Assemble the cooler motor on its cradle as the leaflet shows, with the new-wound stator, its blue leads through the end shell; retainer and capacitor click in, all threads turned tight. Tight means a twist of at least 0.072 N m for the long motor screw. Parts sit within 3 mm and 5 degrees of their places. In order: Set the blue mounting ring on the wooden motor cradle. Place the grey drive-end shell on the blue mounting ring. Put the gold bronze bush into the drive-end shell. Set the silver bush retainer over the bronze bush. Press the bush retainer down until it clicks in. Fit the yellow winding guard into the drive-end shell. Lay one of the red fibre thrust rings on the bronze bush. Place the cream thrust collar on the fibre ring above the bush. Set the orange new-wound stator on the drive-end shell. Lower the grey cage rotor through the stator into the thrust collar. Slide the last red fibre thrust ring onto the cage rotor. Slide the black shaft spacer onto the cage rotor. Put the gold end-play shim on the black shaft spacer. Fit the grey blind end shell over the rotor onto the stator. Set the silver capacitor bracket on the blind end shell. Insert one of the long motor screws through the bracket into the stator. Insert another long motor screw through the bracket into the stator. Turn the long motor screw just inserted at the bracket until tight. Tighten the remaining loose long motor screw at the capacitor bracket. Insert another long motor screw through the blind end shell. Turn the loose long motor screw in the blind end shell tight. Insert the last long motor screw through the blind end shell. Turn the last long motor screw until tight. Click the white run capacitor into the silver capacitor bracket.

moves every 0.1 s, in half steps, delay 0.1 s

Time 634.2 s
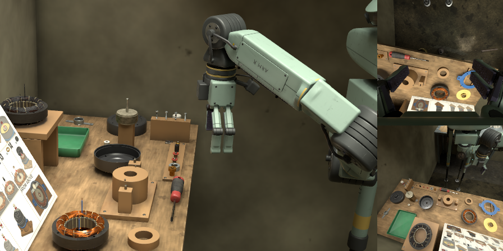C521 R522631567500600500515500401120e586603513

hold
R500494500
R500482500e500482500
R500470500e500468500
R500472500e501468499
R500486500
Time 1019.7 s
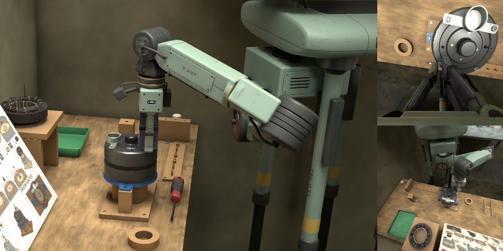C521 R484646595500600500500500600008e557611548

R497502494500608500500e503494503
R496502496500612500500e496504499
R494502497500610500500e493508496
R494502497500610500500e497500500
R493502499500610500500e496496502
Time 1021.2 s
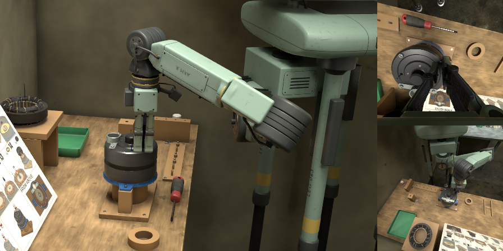C521 R481646595500600500505500400008e553613548

hold
hold
R500502500500498500506
hold
hold
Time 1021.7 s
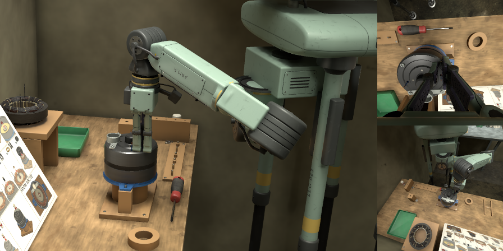C521 R481646595500600499488499401008e551615547

R499502501
R500502500501486499500
R500502497501444501500e522470512
R500502494500406500500
R501502493500390500500e542436528
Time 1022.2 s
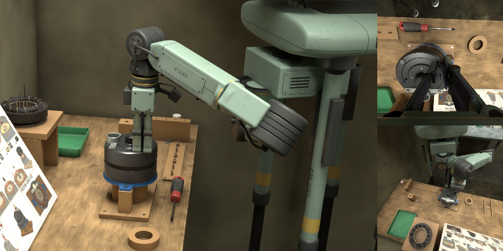C521 R480646595500600500505500400014e553612548

R503502494500386500500e531458520
R505502494500388500500e519484509
R505500494500388500500e513494504
R505502494500388500500e510500501
R506502497500388500500e507504498
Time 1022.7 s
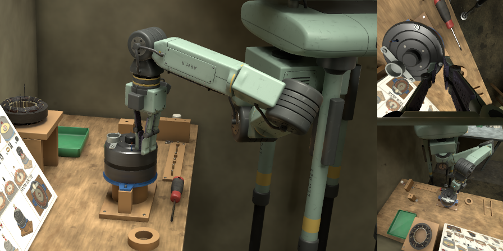C521 R481646594500600500588500453014e560603552

R507502498500390500500e501510496
R506502500500390500500e503506497
R506502503500388500500e506498503
R504502504500392500500e504494504
R503502506500390500500e501498501
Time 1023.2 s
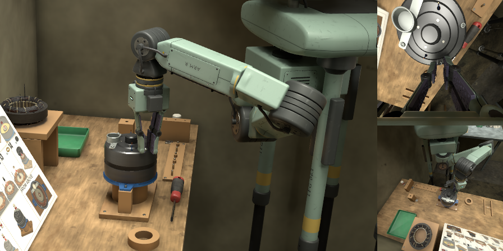C521 R483646593500600500586500551014e561604552

R503502506500388500500e497506497
R502502507500388500500e496504499
R500502506500390500500e500494503
R497502506500388500500e497494503
R497502506500392500500e493500499
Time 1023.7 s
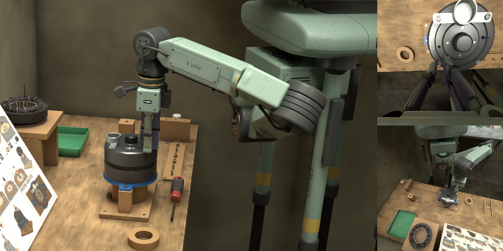C521 R484646595500600500499500600014e562603552

R497502506500390500500e493502499
R495502506500388500500e490506496
R493502505500390500500e490502499
R493502502500390500500e497492503
R494502500500390500500e496496502
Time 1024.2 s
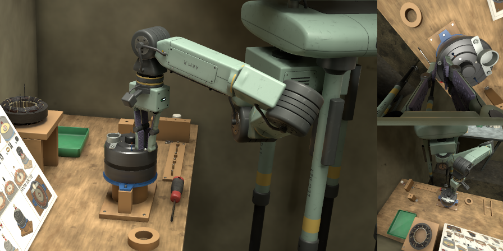C521 R483646596500600500414500551014e559604552

R494502500500402500500e488512492
R497502500500444500500
R499502499500482500500e496508496
R500502500
hold
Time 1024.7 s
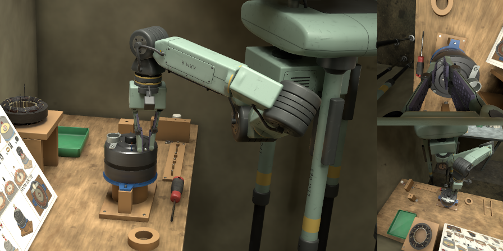C521 R482646596500600500401500488014e558604551

R500502500500500500493
hold
hold
R500502500500502500500
hold
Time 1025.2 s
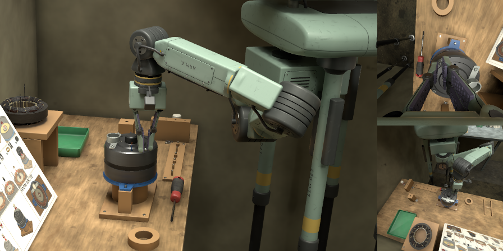C521 R482646596500600500401500488008e558605551

hold
R500502500500510500497
R503502500500550500500
R504502498500590500500e479544481
R506502497500608500500e485534486
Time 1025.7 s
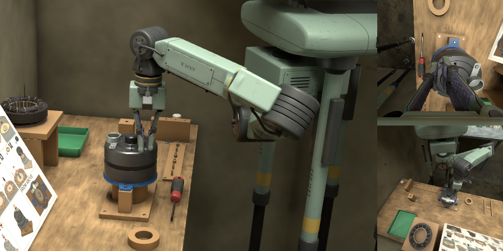C521 R482646596500600500400500504008e557607550

R506502497500610500500e501512496
R504502496500612500500e509498502
R503502494500610500500e509496502
R503502494500610500500e504504498
R500502494500612500500e504498501
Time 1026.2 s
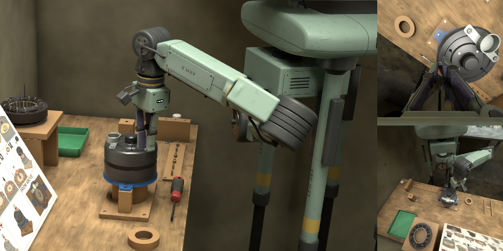C521 R484646596500600500450500587007e557611549

R500502494500610500500e501500501
R498502493500610500500e503500500
R497502494500610500500e500500500
R496502496499610501500e499502499
R496502496500610500500e494506497
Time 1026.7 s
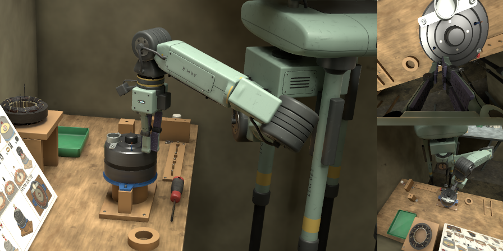C521 R484646594500600500550499587007e557611549

R494502497500610500500e497500500
R493502499500610500500e500492503
R494502500500612500500e499490504
R493502502500612500500e494498500
R494502503500610500500e489506498
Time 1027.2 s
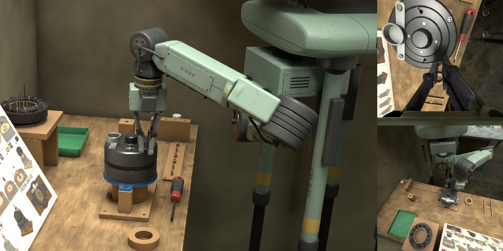C521 R482646593500600500600500502007e557611549

R494502503500610500500e489506498
R496502504500608500500e490504499
R496502504500612500500e490504499
R497502506500610500500e494500500
R499502507500612500500e499496501
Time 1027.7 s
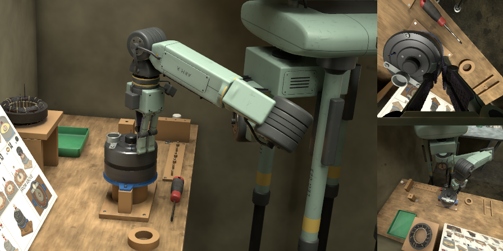C521 R481646594500600500554500416007e554612548

R499502507500600500500e493504499
R500502503500558500500
R500502503500522500500
R500502500
hold
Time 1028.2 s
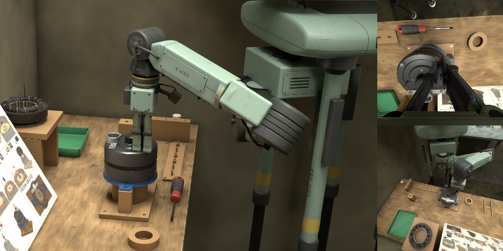C521 R480646595500600500488500401007e553613548

R500502500501498499506
hold
R500502500500498500500
hold
R501502499500488500500
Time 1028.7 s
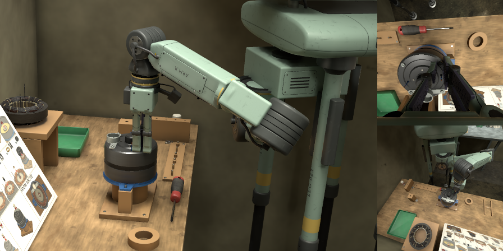C521 R480646595500600500488500401013e552613548

R500502497500446500500e522468512
R500502494500404500500
R502502491500384500500e534452523
R502502491500392500500e523472516
R501502496500434500500
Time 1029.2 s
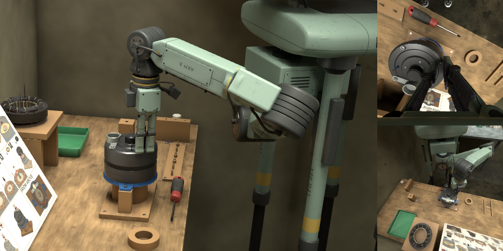C521 R481646594500600500545500411014e558605551

R501502499500478500500
R500502500
hold
R500502500500502500486
hold
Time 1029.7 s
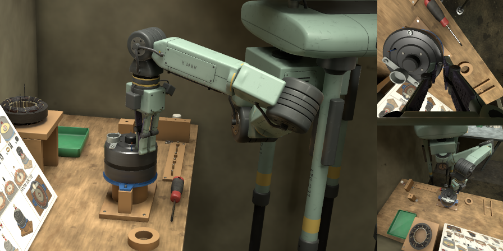C521 R481646594500600500569500428014e560603553

hold
hold
hold
hold
R500502500500500500500
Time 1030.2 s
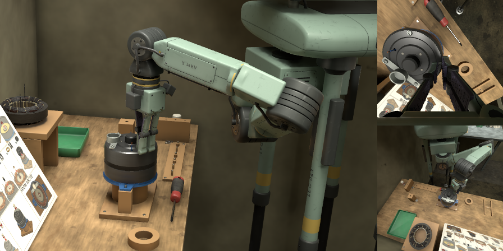C521 R481646594500600500569500427008e560603552

hold
R500502500500506500500
R499502501500532500500
R497504503500562500500
R497504503500576500500
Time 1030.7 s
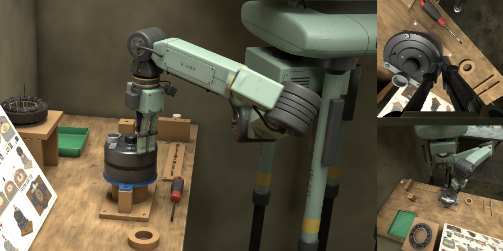C521 R481646594500600500557500418008e559604552

R499504504500580500500e471544481
R499504504500580500500e487516493
R499504504500576500500e494506497
R500504503500546500500
hold
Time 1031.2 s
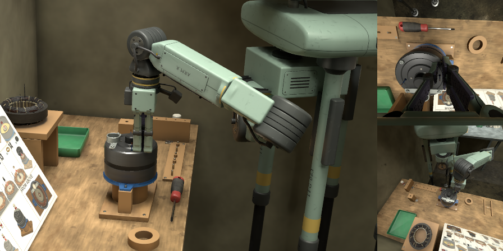C521 R481646595500600500493500400008e554612548

hold
R500504500500502500510
R499502499500494500506
R500502497500454500500
R500502497500410500500e534448523
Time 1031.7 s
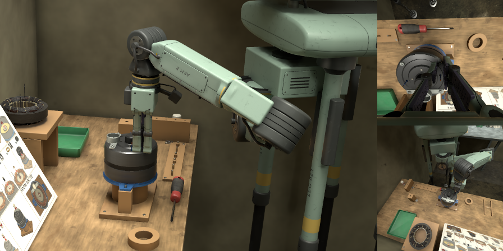C521 R480646595500600500496500400014e553612548

R501502493500388500500e534446525
R501502493500390500500e523468516
R501502496501432499500
R501502499500476500500
hold
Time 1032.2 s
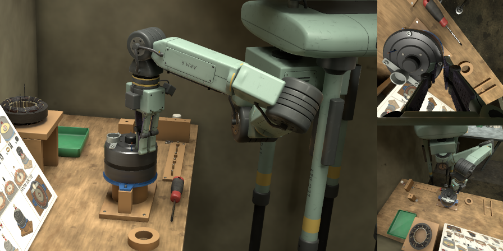C521 R481646594500600500569500427014e559602553

R500502500500500500500
hold
R499502499500502500486
hold
hold
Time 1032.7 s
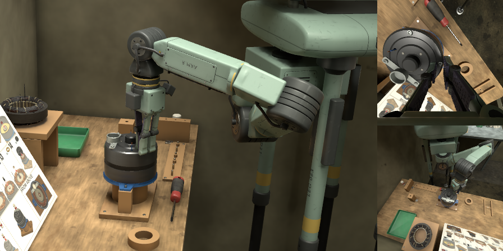C521 R481646594500600500569500428013e560602553

R501504499
R500502500500500500500
hold
hold
hold
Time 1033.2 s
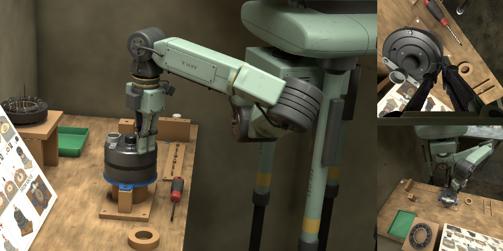C521 R481646593500600500569500428007e560602553

R500502500500506500500
R499502501500534500500
R497504503500562500500
R499504504500576500500
R499504504500580500500e471544481
R499504504500578500500e487516493
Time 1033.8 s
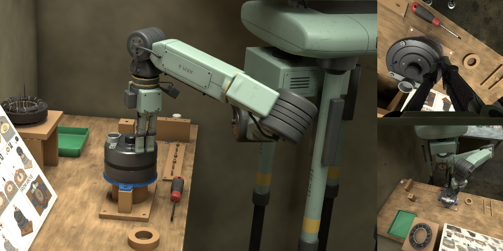C521 R481646594500600500538500407008e555609549

R499504504500576500500e493508496
R500504503500548500500
hold
hold
hold
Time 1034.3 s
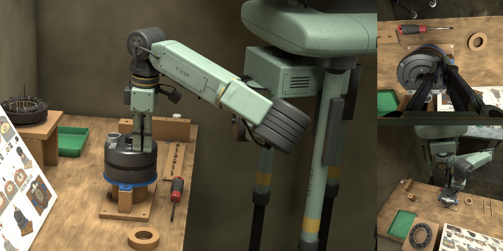C521 R480646595500600500489500401007e553612548

R500504500500502500510
R500502500500494500506
R500502497500452500500
R500502494500408500500e535446524
R501502493500388500500e536448525
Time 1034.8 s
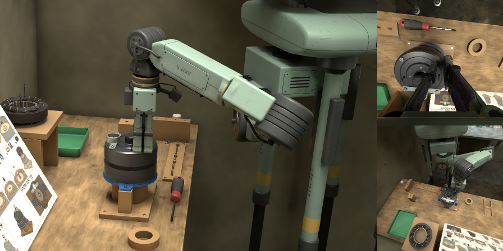C521 R481646595500600500514500401014e554610549

R501504493500392500500e523470516
R501502496500432500500
R500502497500476500500
hold
hold
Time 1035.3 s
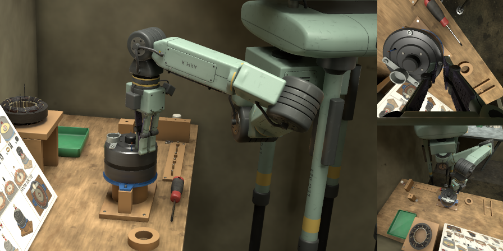C521 R481646594500600500569500428014e560602553

R501502499500502500486
hold
R500504500
hold
hold
hold
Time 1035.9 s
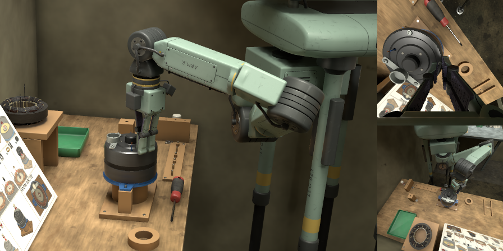C521 R481646594500600500569500428008e560602553

hold
hold
R500504500499518499500
R499504501500548500500
R497504503500572500500
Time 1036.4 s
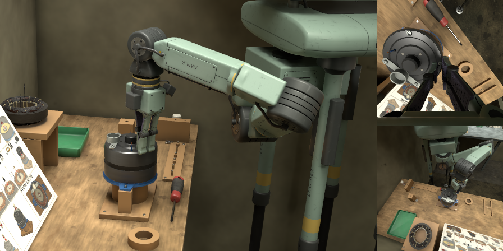C521 R481646594500600500566500425007e559603552

R497504503500578500500
R499504504500580500500e475534486
R500506506500582500500e493510496
R500506503500564500500
R501506501499534499500
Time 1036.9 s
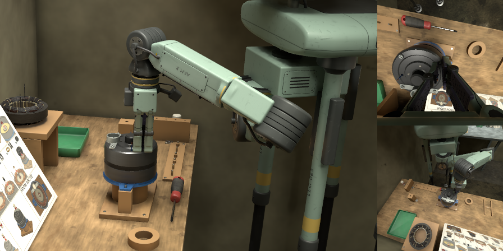C521 R480646595500600500503500400007e554611548

hold
hold
R500504500501502499510
R501502499501494499506
R501502496500452500500e522470512
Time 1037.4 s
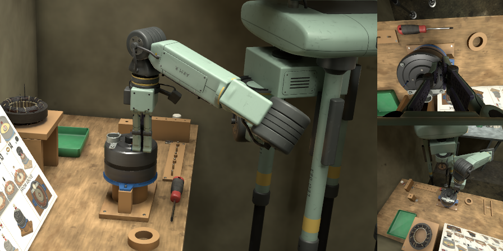C521 R480646595500600500489500401008e553612548

R501502493500408500500
R503504494500390500500e535450524
R501504493500392500500e522468517
R501502496500430500500
R499502499500476500500
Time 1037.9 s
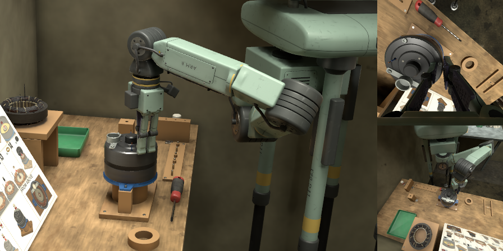C521 R481646594500600500561500420014e559603552

hold
hold
R500502497500500500486
hold
R500504500
R500504500
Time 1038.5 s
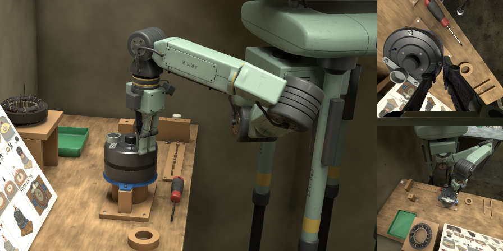C521 R481646593500600501569501428009e560602553

hold
hold
hold
hold
R500504500499520499500
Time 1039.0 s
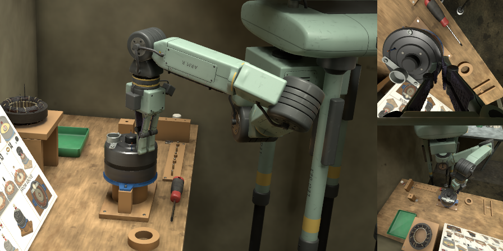C521 R481646593500600501569501428007e560602553

R499504501499550499500
R497504503500572500500
R499504504500580500500
R500504506500582500500e474544481
R502506504500580500500e490518493
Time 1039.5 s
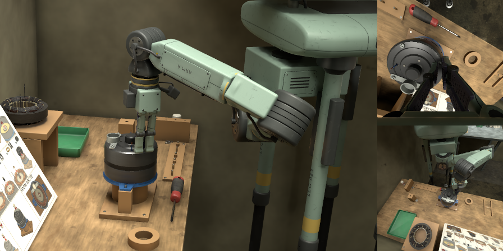C521 R480646594500600500532500405008e555610549

R500506503500564500500e499504499
R501506501500532500500
hold
hold
R501504499500504500510
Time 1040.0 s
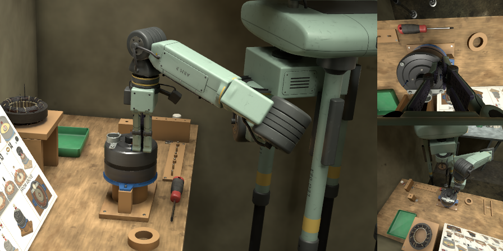C521 R480646595500600500490500400007e553612548

R501502499500496500506
R501502496499454499500
R500502494500408497500e534444523
R501504493500388500500e535448524
R501504493500394500500e523470516
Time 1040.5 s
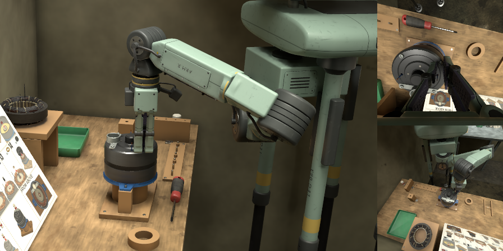C521 R481646594500600500524500403014e557606551

R501502496500434500500
R500502497500476500500
hold
hold
R500504500500500500486
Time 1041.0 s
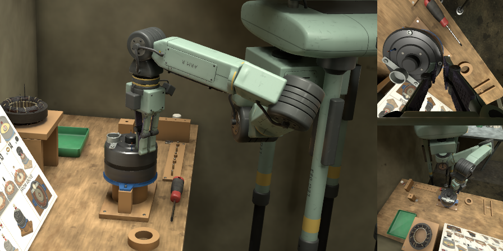C521 R481646593500600500569500428014e560602553

hold
hold
R501504499499502499500
hold
hold
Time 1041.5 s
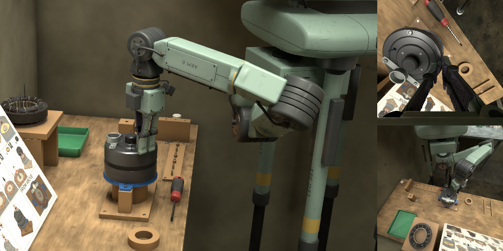C521 R481646593500600500569500428008e560602553

hold
hold
R500504500500520500500
R499504501500550500500
R497504503500572500500
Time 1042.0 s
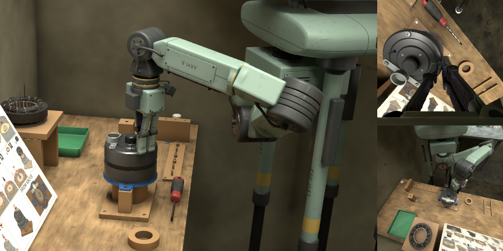C521 R481646594500600500562500421008e560602553

R499504504500578500500
R499504504500580500500e471544481
R502506504500580500500e487518493
R500506503500564500500e499502499
R501506501500534500500
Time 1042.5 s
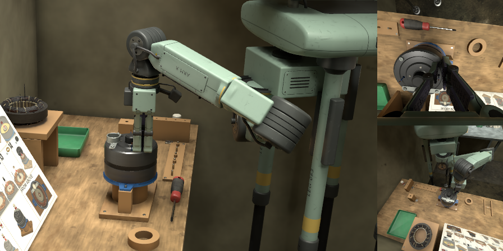C521 R480646595500600500498500400008e553612548

hold
hold
R501504499499504499510
R501502499499504499506
R501502499500502500500
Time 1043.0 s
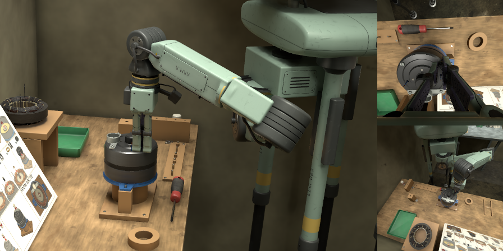C521 R480646595500600500489500401010e553612548

hold
hold
hold
hold
R500484500501502499530
R500466503
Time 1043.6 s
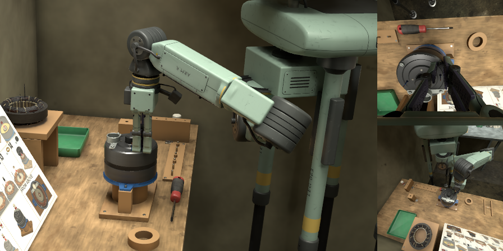C521 R481646595500600500489500401014e554612548

R502456507
R502458515
R505476542499502499500e488468513
R509492570e479464516
R514500594500504500500e470464518
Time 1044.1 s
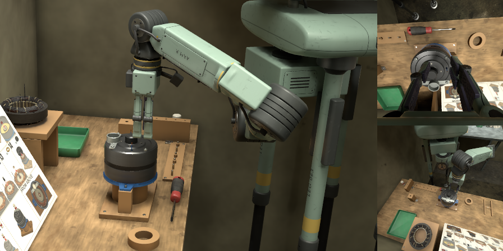C521 R481637601500600500488500401043e551606550

R516500604501506501500e461462521
R516502607500506500500e439472520
R515504608501506499500e417488519
R515510608503504500500e402500521
R516514607503504500500e394504527
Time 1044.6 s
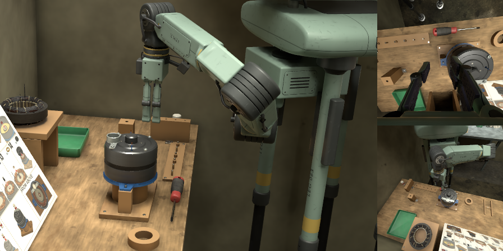C521 R485638629500600499484499401043e537598556

R516520607503506500500e381512538
R516526604e371524550
R514528603501504501500e375522562
R516528604503506500500e386516574
R516528607501506499500e391514587
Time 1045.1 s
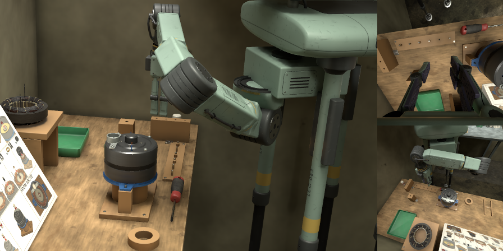C521 R489644657500600499480499402043e505600568

R513528607501504499500e399512598
R513528604501504501500e408520603
R514528603501504501500e414530611
R516528607503506500500e428526614
R514528606e452508608
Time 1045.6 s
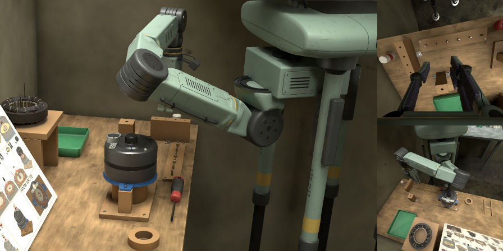C521 R493651686500600499475499403043e478604596

R516528607501504501500e457516615
R514528606501504501500e463526615
R514528606503506500500e475522610
R514528606503506500500
R514530603
